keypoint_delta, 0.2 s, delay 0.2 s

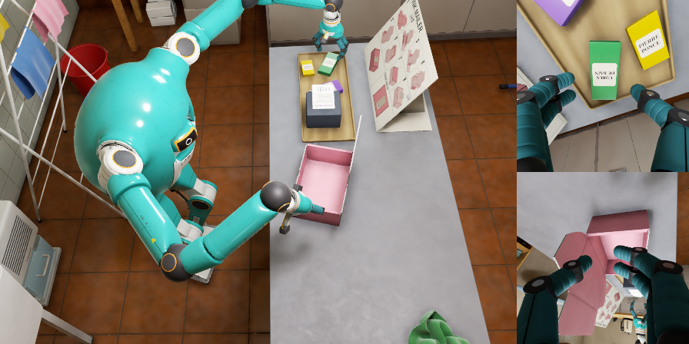R 51 1165 635, 35 87 34, -88 18 43, 25, tips 0 -22 146, 12 21 146, -12 21 147. L 175 1292 1368, 2 100 5, -88 -1 48, 66, tips 0 42 145, 12 -41 147, -12 -41 147. Base. Camera 1386, -6 84 54, 100 7 0

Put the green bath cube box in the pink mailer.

R500498498499502499497503495t500500500i500500501m500500500 L501502511495500500506499501t500500501i500500500m500500500 B500500500
